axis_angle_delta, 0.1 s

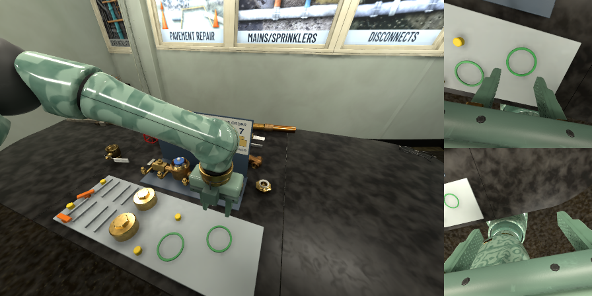R 339 -285 408, 0 -1 -100, -25 -97 0, 110. L 451 46 136, 0 1 -100, -22 -98 -1, 50. Base. Head 6 36. Camera 216 8 500, 80 8 -59, 10 -100 0

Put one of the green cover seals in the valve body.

right position: 0.0 0.0 0.0
left position: -1.7 -0.7 -3.3; rotation: -0.45 0.89 -0.07 0.4
base: 0.0 0.0 0.0
